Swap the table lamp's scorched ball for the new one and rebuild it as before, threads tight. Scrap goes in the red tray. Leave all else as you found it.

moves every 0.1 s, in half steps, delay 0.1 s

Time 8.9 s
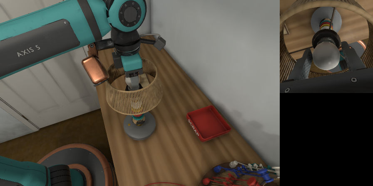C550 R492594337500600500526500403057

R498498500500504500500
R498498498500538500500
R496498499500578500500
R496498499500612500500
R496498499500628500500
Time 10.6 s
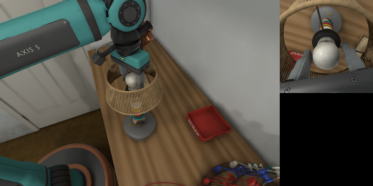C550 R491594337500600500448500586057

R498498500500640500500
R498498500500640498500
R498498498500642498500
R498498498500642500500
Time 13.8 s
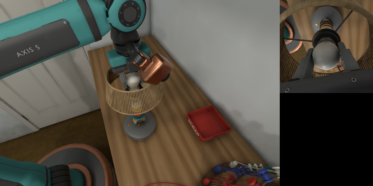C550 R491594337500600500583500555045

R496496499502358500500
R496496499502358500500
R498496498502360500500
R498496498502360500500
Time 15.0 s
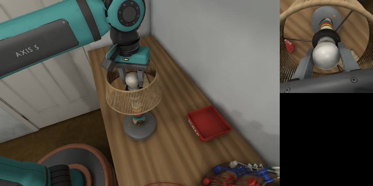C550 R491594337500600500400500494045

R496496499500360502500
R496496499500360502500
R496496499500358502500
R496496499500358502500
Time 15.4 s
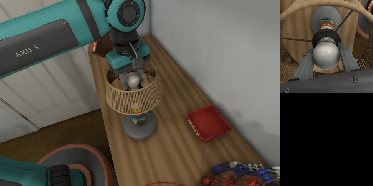C550 R491594337500600500430500429045

R498496498500358500500
R498496498500360500500
R498496498500370500500
R498498498500410500500
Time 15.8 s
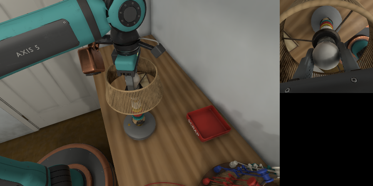C550 R491594337500600500505500400045

hold
hold
hold
hold
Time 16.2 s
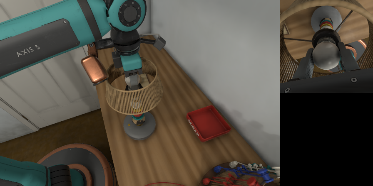C550 R491594337499600500525500403045

R498498498500500500512
hold
hold
hold
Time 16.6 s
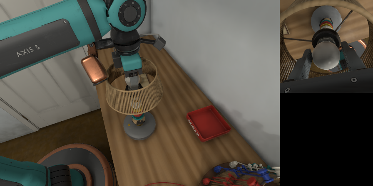C550 R491594337499600500525500403057

hold
R498498500500528498500
R498498500500574500500
R496496501500614500500
R498496498500634500500
R498498498500640500500
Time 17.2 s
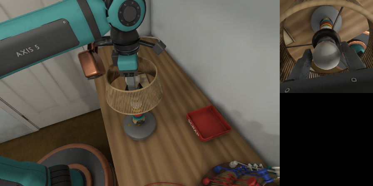C550 R491594337500600500481500402057

R498498498500640500500
R498498498500640500500
R498498498500640500500
R498498498500642500500
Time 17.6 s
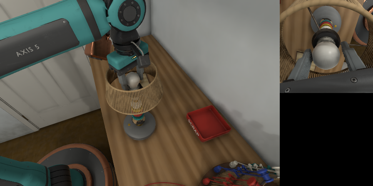C550 R491594337500600500410500457057

R498498500500642500500
R498498500500642500500
R498498500500642500500
R498498498500640498500
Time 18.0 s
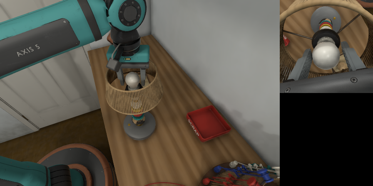C550 R491594337499600500404499529057

R498498498500640498500
R498498498500640498500
R498498498500642500500
R498498498500642500500
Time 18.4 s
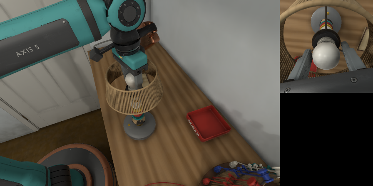C550 R491594337500600500467500594057

R498498498500642500500
R498498500500640498500
R498498500500640500500
R498498500500640500500
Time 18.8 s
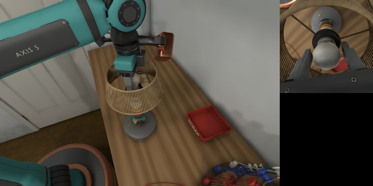C550 R491594337500600500548499588057

R498498498498642500500
R498498498498642500500
R498496498498642500500
R498496498500640500500
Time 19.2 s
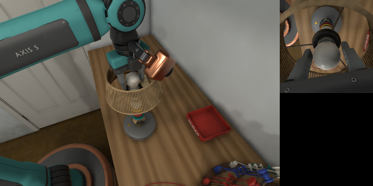C550 R491594337500600500597500523057

R498498498500640500500
R498498500500642500500
R498498500500642500500
R498498500500612502500
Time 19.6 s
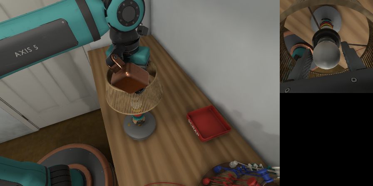C550 R491594337501600500582499443057

R498498498500566502500
hold
hold
hold
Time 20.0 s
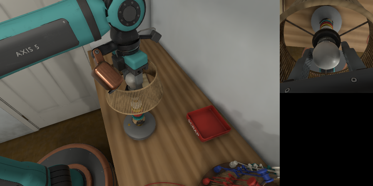C550 R491594337500600500562500422057

R498498498500500500500
hold
R498498500500500500483
hold
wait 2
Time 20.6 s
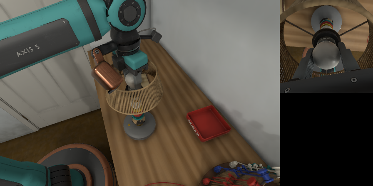C550 R491594337499600500562500422046

R498498498500490498500
R498498498500450498500
R498498500500404500500
R498498500500374500500
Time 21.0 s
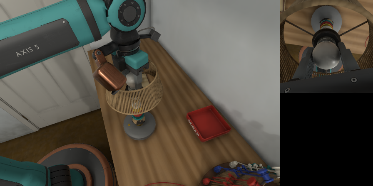C550 R491594337500600500579500439046

R498498500500362498500
R498498500502360498500
R498498500502360500500
R498498500502360500500
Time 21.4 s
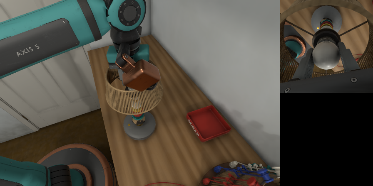C550 R491594337500600500596500527046

R498498500502360498500
R496498501502358498500
R496498501502358498500
R496498501502358500500
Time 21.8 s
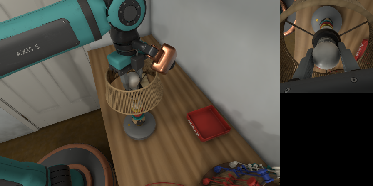C550 R491594337500600499544500590046

R496498501502360500500
R496498501502360500500
R496498501502360500500
R496498501502360500500
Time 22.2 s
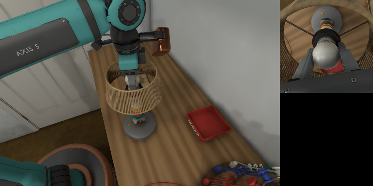C550 R491594337500600499473501596046

R496498499502358502500
R496498499502358502500
R496498499502358502500
R496498499500360502500
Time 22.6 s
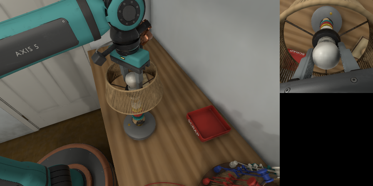C550 R491594337501600500406501534046

R496498499500360502500
R496498499500360502500
R496498499500360502500
R496498499500360502500
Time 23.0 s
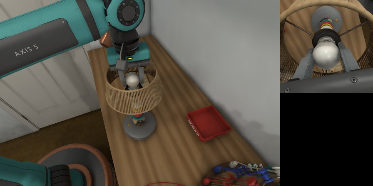C550 R491594337501600500407501463046

R498498498500358502500
R498498498498358502500
R498498498498358500500
R498498498500360500500
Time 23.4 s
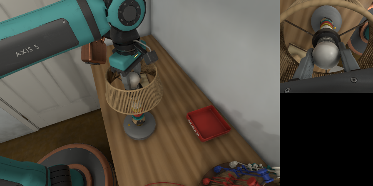C550 R491594337500600500465500406046

R498498498500370500500
R498498498500410500500
hold
hold
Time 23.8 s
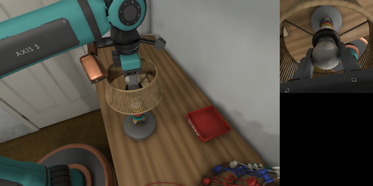C550 R491594337499600500524500403046

hold
hold
R498498498500500498512
hold
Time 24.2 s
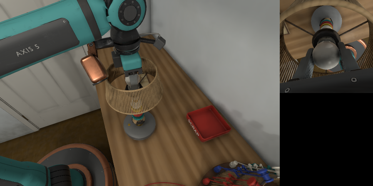C550 R491594337500600500525500403058

hold
R498498500500528500500
R498498500500574500500
R498498500500614500500
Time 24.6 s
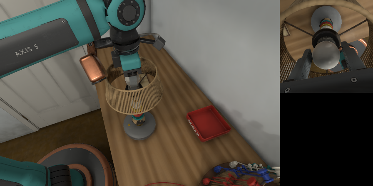C550 R491594337500600500509500400058

R498498498500634500500
R498498498500640500500
R498498498500640502500
R498498498500640500500
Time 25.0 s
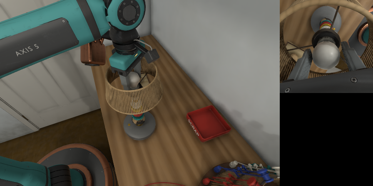C550 R491594337500600500435499424058

R498498498500640500500
R498498500500642500500
R498496500502642500500
R498498500502642500500
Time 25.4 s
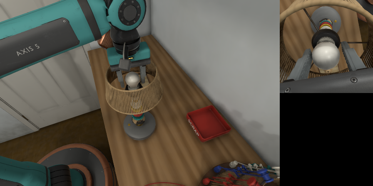C550 R491594337499600500400499498058

R498498498500640498500
R498498498500640500500
R498498498500640500500
R498498498500642500500
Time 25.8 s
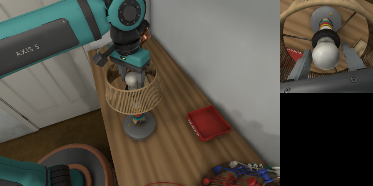C550 R491594337499600501439499579058

R498498498500642500500
R498498498498642500500
R498498498498642500500
R498498500498640500500
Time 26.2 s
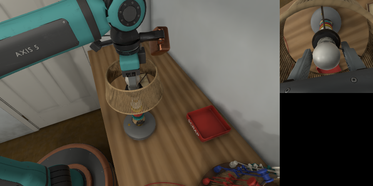C550 R491594337499600500519500598058

R498496500500640498500
R498496500500640498500
R498498498500642500500
R498498498498642500500
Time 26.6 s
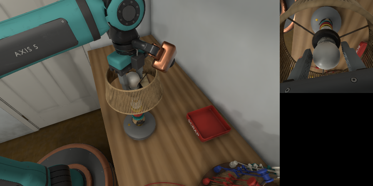C550 R491594337501600500579499561058

R498498498498642500500
R498498500498640500500
R498498500500640500500
R498498498500640500500
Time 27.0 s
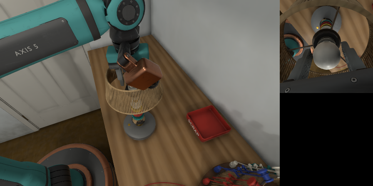C550 R491594337500600500598499482058

R498498498500642500500
R498498498500612502500
R498498498500568502500
hold
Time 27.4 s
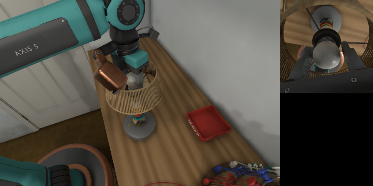C550 R491594337500600500563500422058

hold
hold
R498498500
R498498500500500500483
hold
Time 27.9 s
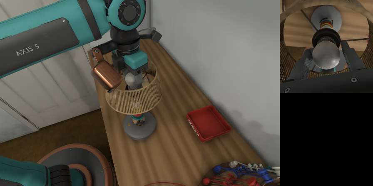C550 R491594337499600500562500421048

hold
hold
R498498500500488498500
R498498500500448498500
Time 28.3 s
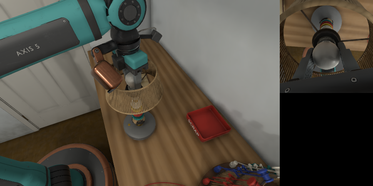C550 R491594337500600500563500422046

R498498500500404498500
R498498500500374500500
R498498500500362500500
R498498500502358500500
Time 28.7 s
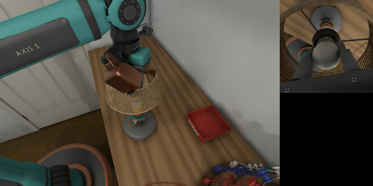C550 R491594337500600499599500485046

R498498500502358498500
R498498500502358500500
R498498500502358498500
R498498500502358500500
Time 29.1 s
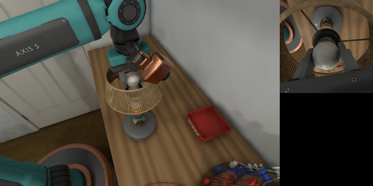C550 R491594337500600500583500555046

R498498500502360500500
R498498500502360500500
R496498501502360500500
R496498501502358500500
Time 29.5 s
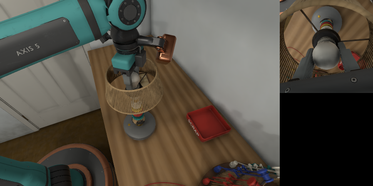C550 R491594337500600499504501600046

R498498500502358500500
R498498500502360500500
R496498501502360500500
R496498501502360500500
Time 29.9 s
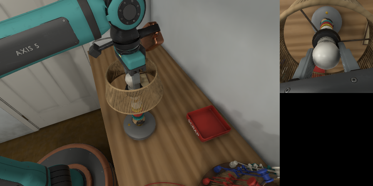C550 R491594337500600499436501577046

R496498501502358502500
R496498499502358502500
R498498498500360502500
R498498498500360502500
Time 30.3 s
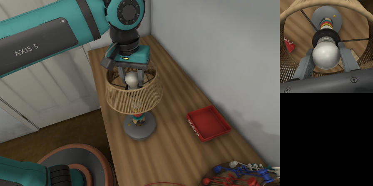C550 R491593337501600500400501494046

R498498498500360502500
R498498498500358502500
R498498498500358500500
R498498498498360500500
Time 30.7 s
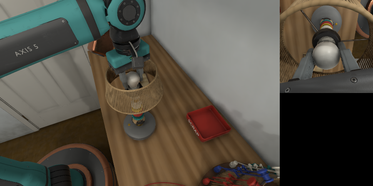C550 R491593337500600501430500428046

R498498498498360500500
R498498498498360500500
R498498498500370500500
R498498498500410500500
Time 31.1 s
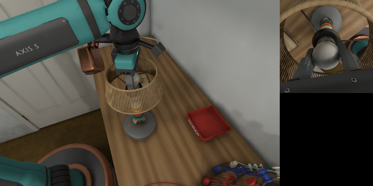C550 R491593337500600500505500400046

R498498500500454500500
hold
R498498500500496498500
hold
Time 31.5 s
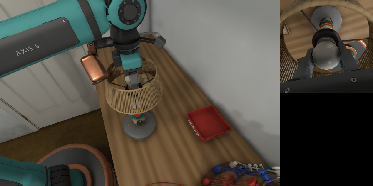C550 R491593337499600500525500403046

hold
R498498498500500500511
hold
hold
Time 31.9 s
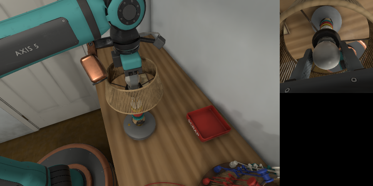C550 R491593337500600500525500403057

R498498500500528500500
R498498500500574500500
R498498500500614500500
R498498498500634500500
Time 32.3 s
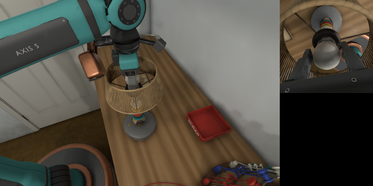C550 R491593337500600500491500400057

R498498498500640500500
R498498498500642500500
R498498498500642500500
R498498498500640500500
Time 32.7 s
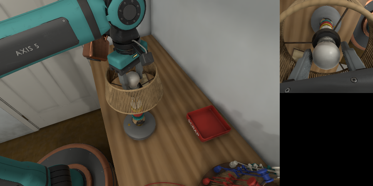C550 R491593337500600500420500440057

R498496498500640500500
R498496500500640500500
R498498500500642500500
R498498500500642500500
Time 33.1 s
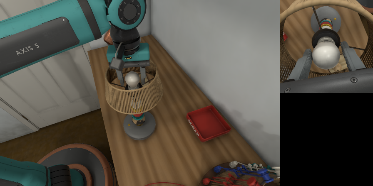C550 R491593337499600500402499518057

R498498498500642498500
R498498498500642498500
R498498498500640498500
R498498498500640500500
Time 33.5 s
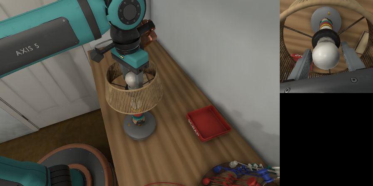C550 R491593337500600500457500590057

R498498498500640500500
R498498498500642500500
R498498500500642498500
R498498500500642500500
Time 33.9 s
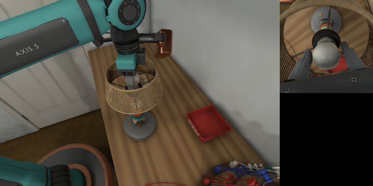C550 R491593337500600500539500592057

R498498498500640500500
R498498498498640500500
R498498498498640500500
R498498500498642500500
